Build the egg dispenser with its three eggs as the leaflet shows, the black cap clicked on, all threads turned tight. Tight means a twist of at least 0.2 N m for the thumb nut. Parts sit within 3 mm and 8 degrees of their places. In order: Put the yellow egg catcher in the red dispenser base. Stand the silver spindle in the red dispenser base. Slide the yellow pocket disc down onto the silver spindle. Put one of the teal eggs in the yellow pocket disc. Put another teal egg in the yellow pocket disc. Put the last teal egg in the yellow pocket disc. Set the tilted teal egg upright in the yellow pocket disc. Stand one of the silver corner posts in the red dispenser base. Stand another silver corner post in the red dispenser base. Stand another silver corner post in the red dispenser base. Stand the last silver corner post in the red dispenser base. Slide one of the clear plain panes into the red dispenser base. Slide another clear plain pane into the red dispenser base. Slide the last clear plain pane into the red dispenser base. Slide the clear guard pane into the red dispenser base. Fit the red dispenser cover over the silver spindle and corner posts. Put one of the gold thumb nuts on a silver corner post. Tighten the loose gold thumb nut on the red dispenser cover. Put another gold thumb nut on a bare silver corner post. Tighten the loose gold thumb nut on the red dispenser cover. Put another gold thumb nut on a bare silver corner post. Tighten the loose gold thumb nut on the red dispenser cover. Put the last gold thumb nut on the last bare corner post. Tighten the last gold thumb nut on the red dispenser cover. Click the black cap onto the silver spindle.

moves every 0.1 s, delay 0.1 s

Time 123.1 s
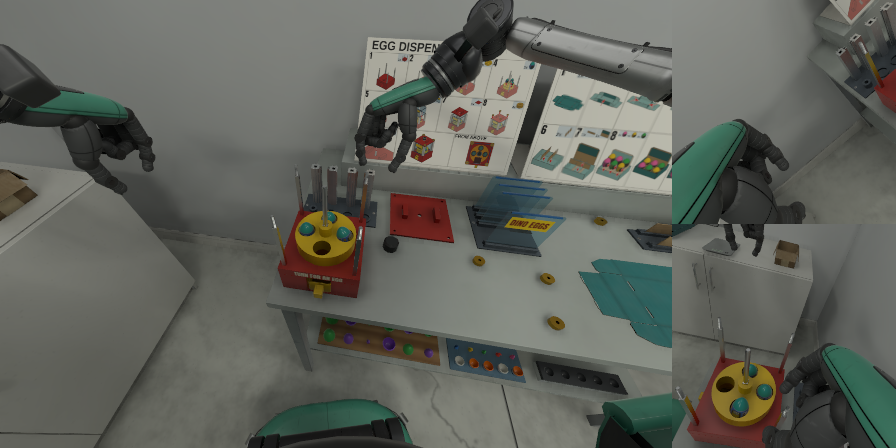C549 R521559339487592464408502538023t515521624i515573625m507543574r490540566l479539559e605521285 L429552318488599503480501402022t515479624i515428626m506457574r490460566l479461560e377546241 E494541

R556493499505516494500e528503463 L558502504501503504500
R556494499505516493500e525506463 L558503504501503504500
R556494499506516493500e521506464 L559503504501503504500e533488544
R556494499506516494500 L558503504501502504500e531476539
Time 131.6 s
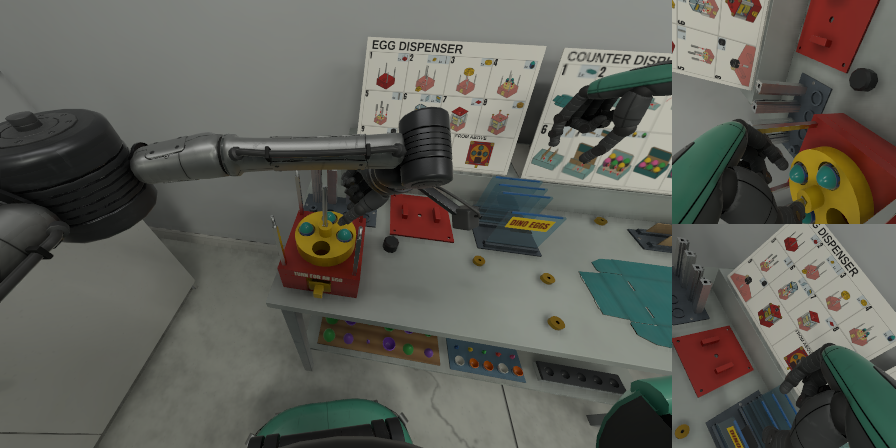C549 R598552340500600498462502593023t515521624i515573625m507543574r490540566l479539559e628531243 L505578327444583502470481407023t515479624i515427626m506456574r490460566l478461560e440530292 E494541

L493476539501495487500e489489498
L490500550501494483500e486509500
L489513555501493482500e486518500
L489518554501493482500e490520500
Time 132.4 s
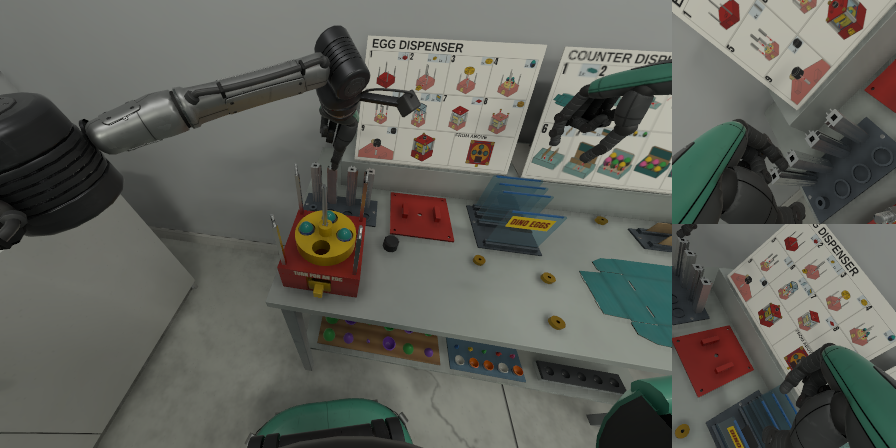C549 R598551340500600498462502593023t515521624i515573625m507543574r490540566l479539559e628531243 L499573364484599498481495402023t515479624i515427626m506456574r490460566l478461560e434531291 E494541

L494518529502496490500e505514500
L497516515502498494500e502510500
L499510505
hold
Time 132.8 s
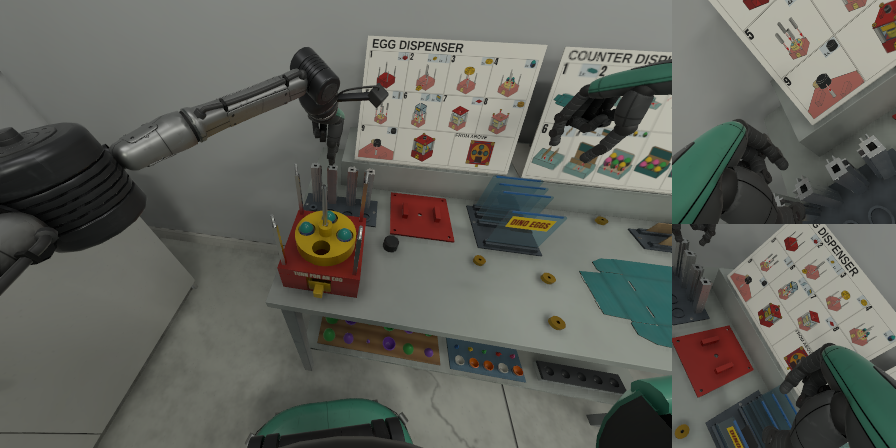C549 R598551340500600498462502593023t515521624i515573625m507543574r490540566l479539559e628531243 L497580378500600499487499401023t515479624i515427626m506456574r490460566l478461560e436537291 E494541

L500501499
hold
L500502500
L500509500
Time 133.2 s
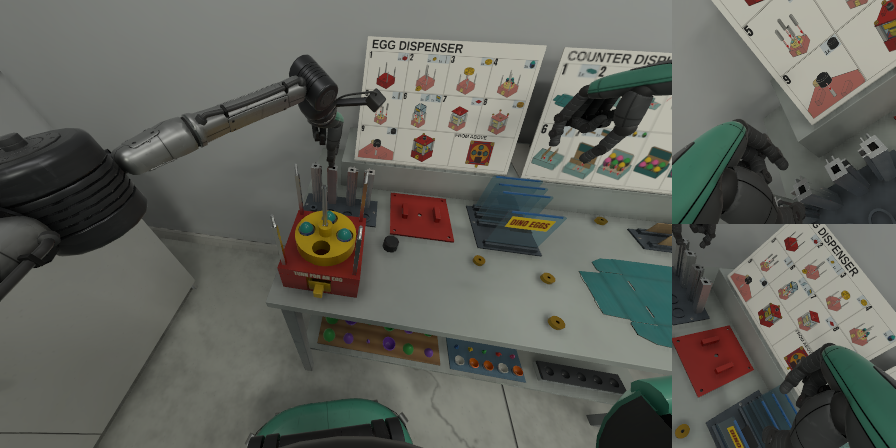C549 R598552340500600498462502593023t515521624i515573625m507543574r490540566l479539559e628531243 L497581378501600500487500401023t515479624i515427626m506456574r490460566l478461560e436537291 E494541

L501517500
L501520499
L501518499501500501500
L500511500
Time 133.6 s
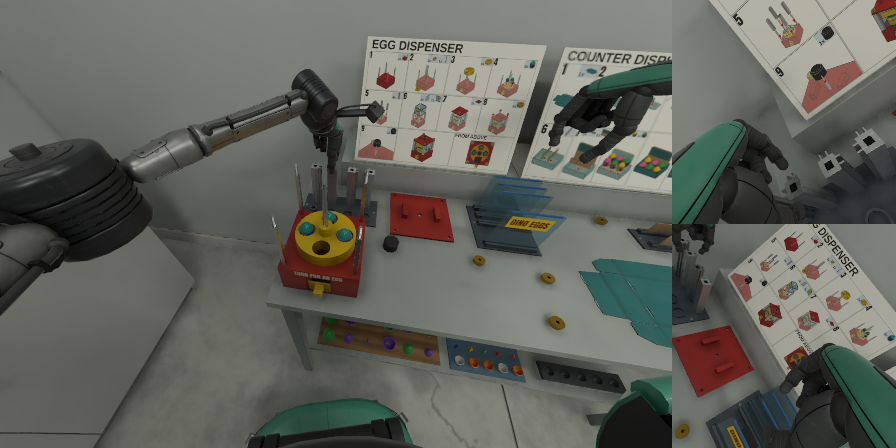C549 R598552340500600498462502593023t515521624i515573625m507543574r490540566l479539559e628531243 L497587378501600500487500401023t515479624i515427626m506456574r490460566l478461560e436540291 E494541

hold
L500500499
Lt500497500i500504500
Lt500495500i500506500
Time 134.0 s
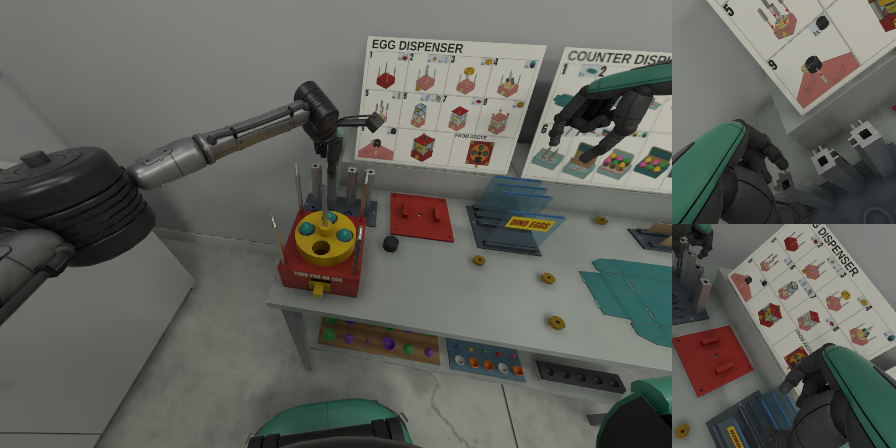C549 R598552340500600498462502593023t515521624i515573625m507543574r490540566l479539559e628531243 L497590378500600501487500401023t515479624i515427626m506456574r490460566l478461560e436542291 E494541

Li500506500
Lt500496500i500506500
Lt500496500i500506500
Lt500496500i500507500
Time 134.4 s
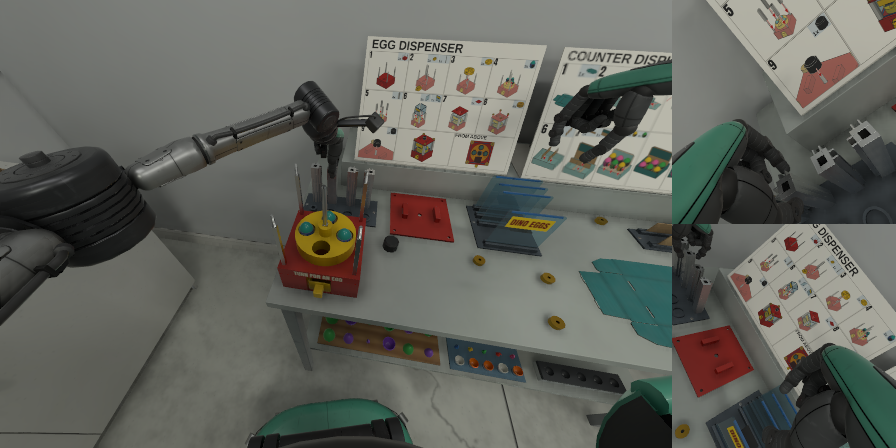C549 R598552340500600498462502593023t515521624i515573625m507543574r490540566l479539559e628531243 L497590378500600500487500401015t515475624i515433626m506456574r490460566l478461560e436542291 E494541

Lt501500500i500503499
Lt501490497i502512496m500500498r500500499l501500499
Lt502479493i504521491m500500497r500500497l501500497
Lt503471489i505527488
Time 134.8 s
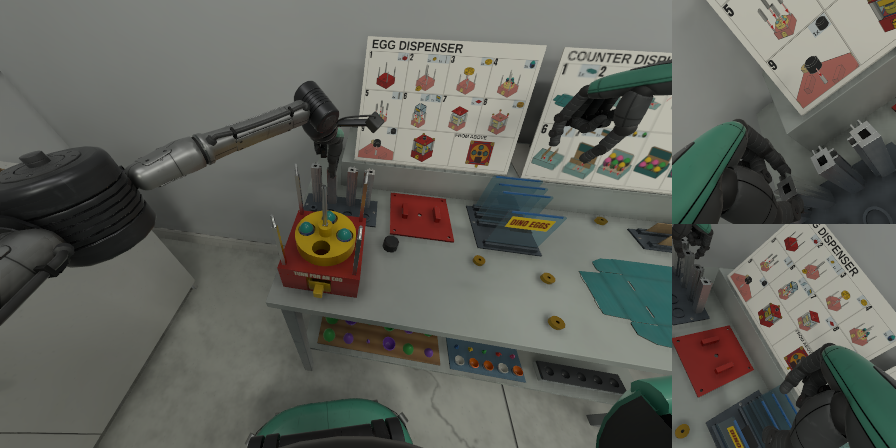C549 R598552340500600498462502593023t515521624i515573625m507543574r490540566l479539559e628531243 L497590378500600500487500401012t515474624i515437626m506456574r490460566l478461559e436542291 E494541

Lt502472490m500500497r500500497
Lm500500497r500500497l501499497
Lm500500497
Lm500500497r500500497
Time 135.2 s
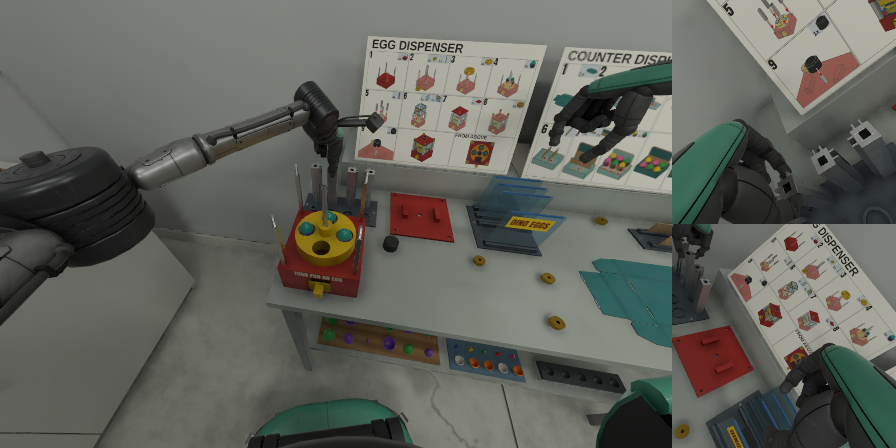C549 R598552340500600498462502593023t515521624i515573625m507543574r490540566l479539559e628531243 L497590378500600500487500401010t515472624i516438625m506456571r490460563l479461557e436542291 E494541

Lm500500497r500499497l500500498
L500498500
L500490500m500500497r500499497l500500498
L500480498
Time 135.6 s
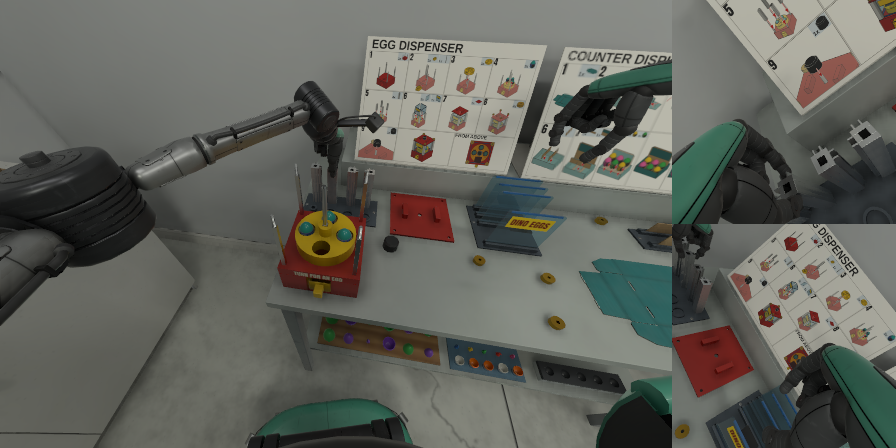C549 R598552340500600498462502593023t515521624i515573625m507543574r490540566l479539559e628531243 L497590378500600500487500401010t515472624i516438625m506456567r490459559l479460553e436542291 E494541

L501475492m500500497r500499498l500499499
L502474484
L504471472e482487498
L506469461i504526489m500499499r499499499l500499499e478485497
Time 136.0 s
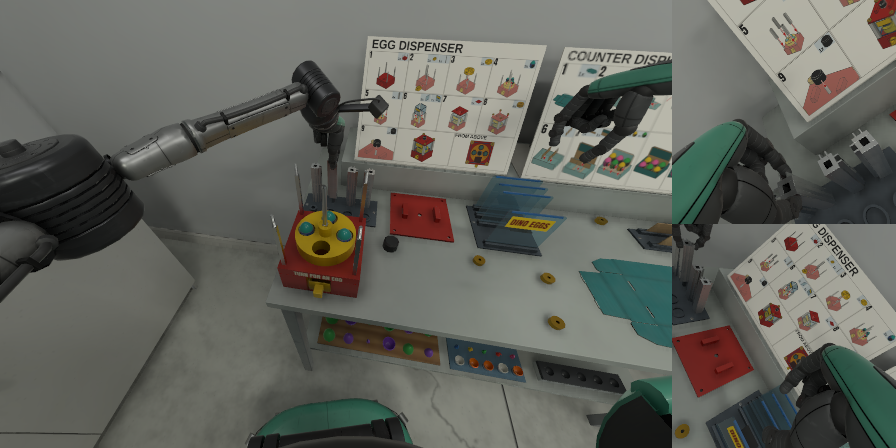C549 R598552340500600498462502593023t515521624i515573625m507543574r490540566l479539559e628531243 L498582376500600501487501401010t514472624i516438625m507456564r490458557l479460552e433538291 E494541

L507467455e481485497
L507467454499500500500e483486496
L507466454t506473490r500499500
L507466453
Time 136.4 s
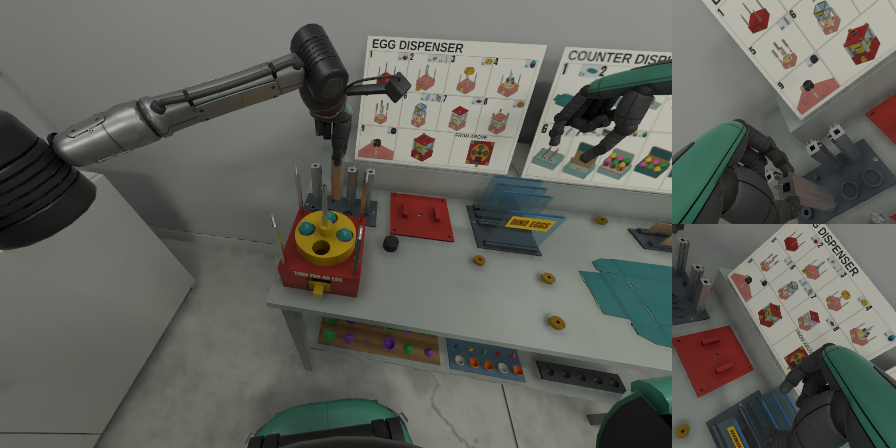C549 R598551340500600498462502593023t515521624i515573625m507543574r490540566l479539559e628531243 L501567357500600501487502401010t512471624i519438625m507455563r490457556l478458551e425532289 E494541

L507466453
L508466453
L508466453t508473490e499480498
L508466453
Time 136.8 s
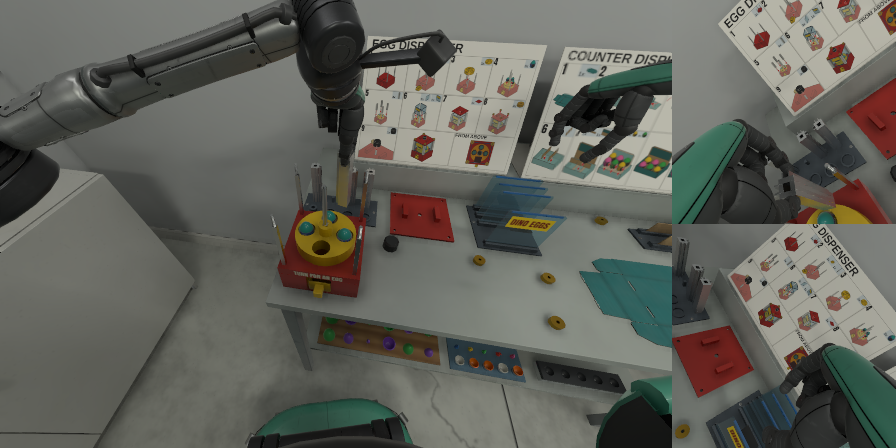C549 R598551340500600498462502593023t515521624i515573625m507543574r490540566l479539559e628531243 L504553338500600501487501401010t513471624i519437625m507455563r490457556l478458551e421527288 E494541

L507466454
L507467454
L507470459e507471496
Re500501499 L506475465e503463492
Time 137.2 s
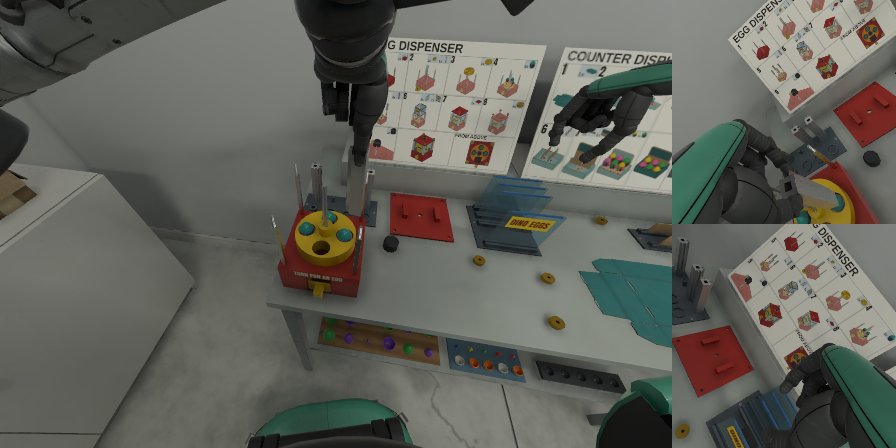C549 R598552340500600498462502593023t515521624i515573625m507543574r490540566l479539559e628531243 L507541321500600501487501401010t516472624i519437625m507455563r490457556l478458551e423518287 E494541

L504488477e500473492
L502501488e500486495
L500505496
hold
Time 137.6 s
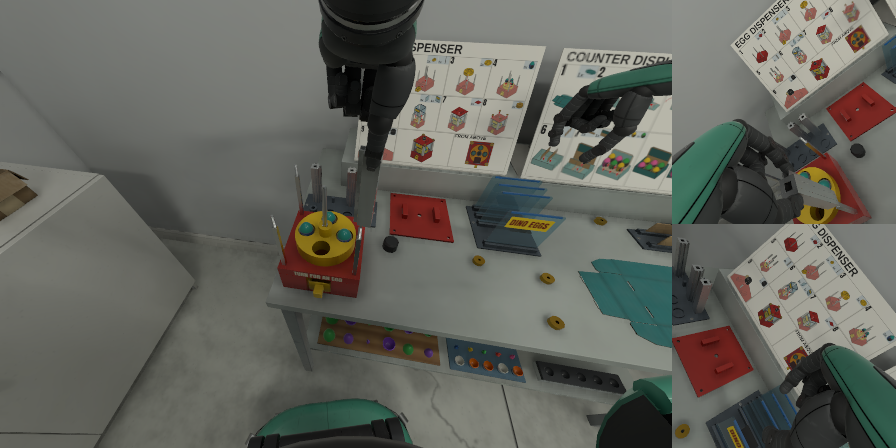C548 R598552340500600498462502593023t515521624i515573625m507543574r490540566l479539559e628531243 L509534308500600501487501401010t516472624i519437625m507455563r490457556l478458551e423508285 E494541

L500500500t506473490
hold
hold
hold
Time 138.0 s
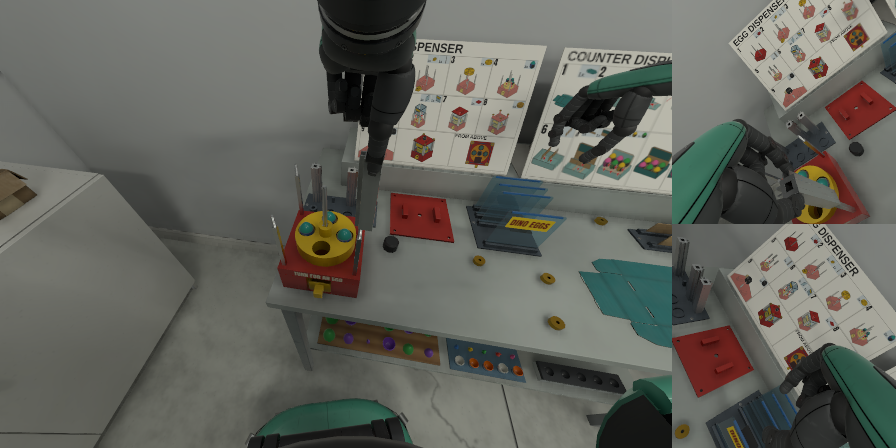C549 R598552340500600498462502593023t515521624i515573625m507543574r490540566l479539559e628531243 L509535308500600501487501401011t518472624i519437625m507455563r490457556l478458551e423508284 E494541

L499500501500496501500
L498500501500493501500
L499501501500492501500e504491498
L499502500500494501500
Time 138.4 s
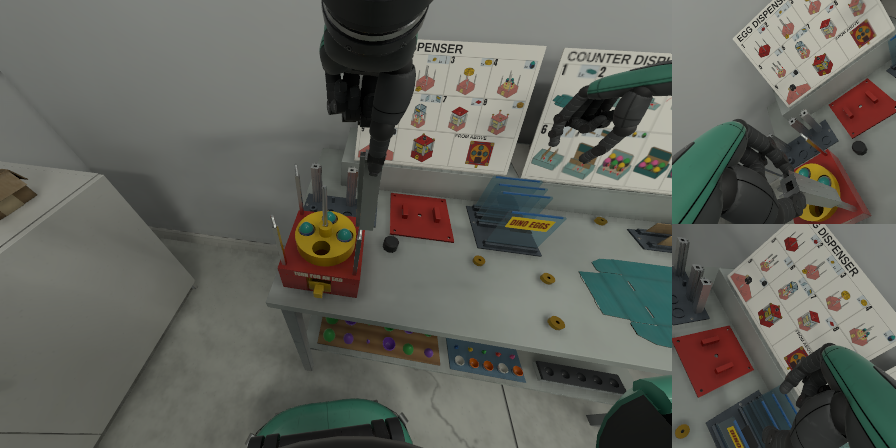C549 R598552340500600498462502593023t515521624i515573625m507543574r490540566l479539559e628531243 L509535308499600500492500400011t519472624i519438625m507455563r490457556l478458551e424507284 E494541

L499501500501496501500
hold
L499500500500500500500
hold
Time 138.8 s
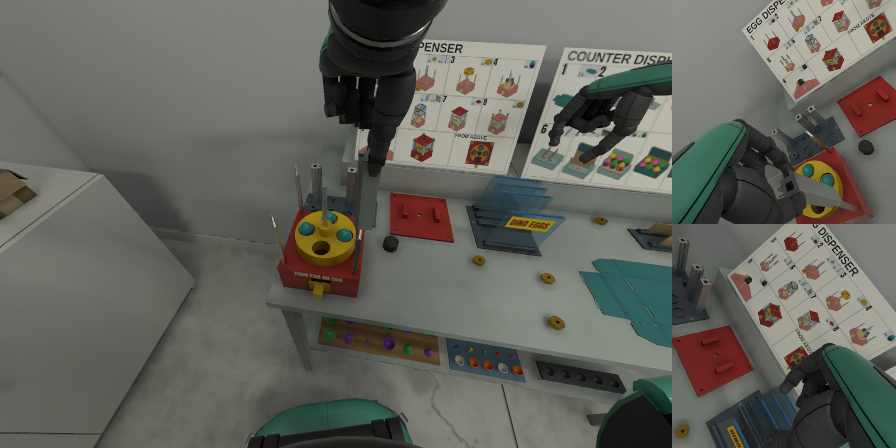C549 R598552340500600498462502593023t515521624i515573625m507543574r490540566l479539559e628531243 L509536308498600501498501400011t519472624i519438625m507455563r490457556l478458551e425505284 E494541

hold
L500500501499504502500
L499502503498507503500
L499505502498506502500
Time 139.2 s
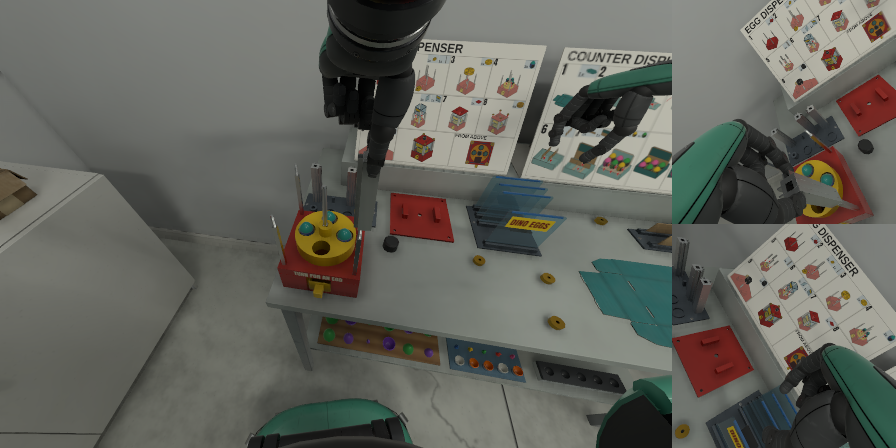C549 R598552340500600498462502593023t515521624i515573625m507543574r490540566l479539559e628531243 L509536308498600501497501400011t519472624i519438625m507455563r490457556l478458551e425505284 E494541

L499507501499503501500
hold
hold
hold
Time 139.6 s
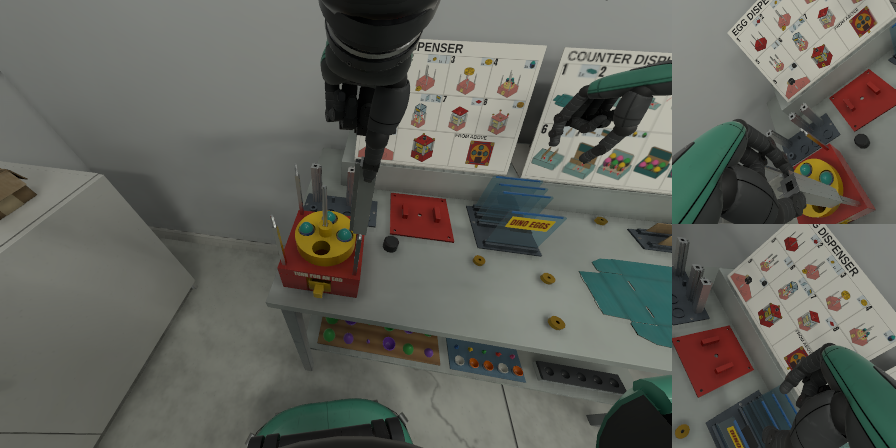C549 R598552340500600498462502593023t515521624i515573625m507543574r490540566l479539559e628531243 L508538309495600499490498400011t519472624i519438625m507455563r490457556l478458551e424507284 E494541

L500507500
L500515500
L500520499e498505501
L500521499
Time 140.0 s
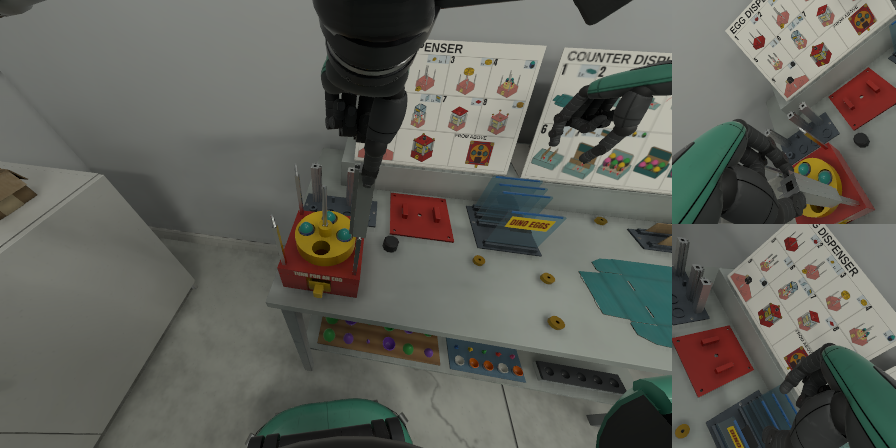C549 R598552340500600498462502593023t515521624i515573625m507543574r490540566l479539559e628531243 L508541309495600498490498400011t519472624i519438625m507455563r490457556l478458551e424508285 E494541

L500526500
L500532500
L499537499
L499538499
